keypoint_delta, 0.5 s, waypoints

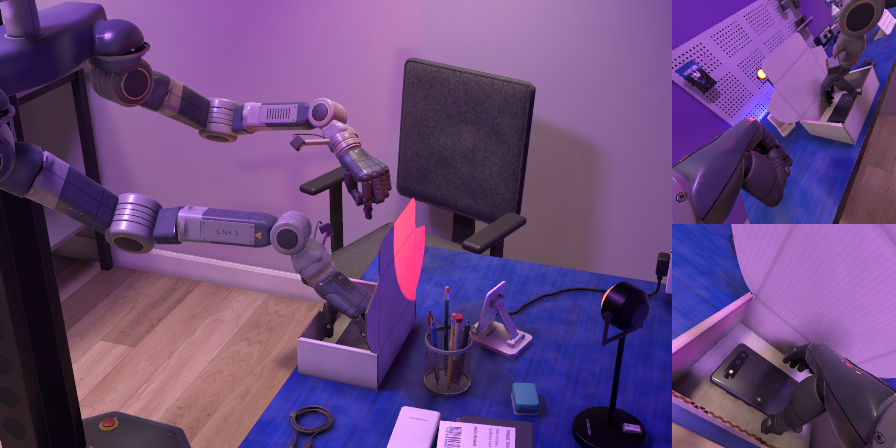R 14 940 1414, 0 100 0, 94 0 -35, 88, tips 15 -4 125, 21 98 125, 4 99 126, -13 99 121, -28 99 105. L 50 816 1685, 17 95 -26, -52 31 79, 0, tips 21 -44 80, 17 -48 124, 6 -43 74, -10 -40 66, -22 -39 59. Base. Camera 1722, -1 45 90, 100 2 0

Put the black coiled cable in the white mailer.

R491425487495501489507498497t500500500i500500500m500500500r500501501l500500500 L500500500t500500500i500500501m500500500r500501500l500500500 B500500500
